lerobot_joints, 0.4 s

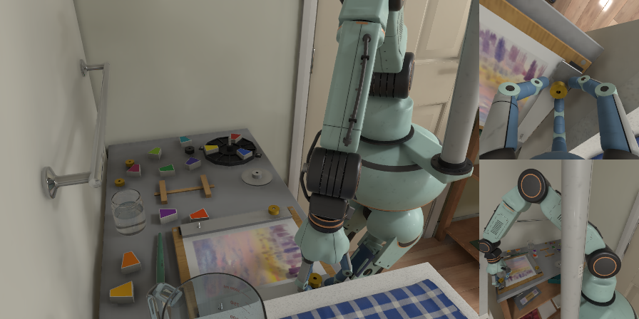R joints -47 38 100 -11 39 -37, 329 375 862, -1 -3 -100, -5 100 -3, 36, tips 0 -27 146, 22 13 146, -22 13 145. Torso joints 275. Base. Camera 598 806 1425, -23 -83 -51, -96 26 0
{"j1.pos": -47.2, "j2.pos": 38.0, "j3.pos": 99.7, "j4.pos": -10.7, "j5.pos": 38.9, "j6.pos": -37.3, "grip.pos": 25, "thumb_x.pos": 0.0, "thumb_y.pos": -27.0, "thumb_z.pos": 145.9, "index_x.pos": 22.0, "index_y.pos": 12.6, "index_z.pos": 145.8, "middle_x.pos": -21.7, "middle_y.pos": 12.7, "middle_z.pos": 145.4, "t1.pos": 275.4, "forward.pos": 0.0, "left.pos": 0.0, "turn_left.pos": 0.0}

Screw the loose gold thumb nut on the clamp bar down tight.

{"j1.pos": -46.6, "j2.pos": 38.8, "j3.pos": 97.3, "j4.pos": -9.4, "j5.pos": 38.8, "j6.pos": -39.2, "grip.pos": 28, "thumb_x.pos": 0.0, "thumb_y.pos": -28.0, "thumb_z.pos": 146.9, "index_x.pos": 24.1, "index_y.pos": 13.9, "index_z.pos": 146.3, "middle_x.pos": -23.9, "middle_y.pos": 13.7, "middle_z.pos": 146.2, "t1.pos": 275.4, "forward.pos": 0.1, "left.pos": 0.0, "turn_left.pos": 0.0}
